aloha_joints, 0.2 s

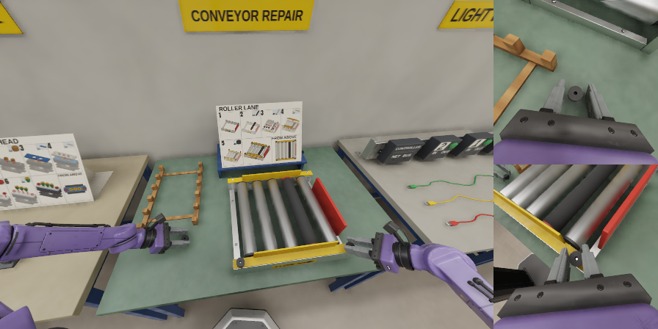R joints 115 124 47 127 -57 -61 135, 365 -341 100, 42 60 -68, 82 -58 0, 26. L joints 133 64 -4 118 29 -21 45, 398 263 21, 31 -66 -68, -91 -42 0, 41. Torso joints 765. Base. Camera 132 4 685, 73 3 -69, 4 -100 0
[2.314, 1.120, -0.072, 2.056, 0.511, -0.375, 0.784, 0.44, 2.003, 2.162, 0.825, 2.221, -0.993, -1.060, 2.349, 0.28, 0.765, 0.000, 0.000, 0.000]

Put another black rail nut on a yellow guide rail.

[2.314, 1.121, -0.072, 2.056, 0.511, -0.374, 0.783, 0.14, 2.003, 2.158, 0.820, 2.216, -0.994, -1.058, 2.350, 0.14, 0.764, 0.000, 0.000, 0.000]
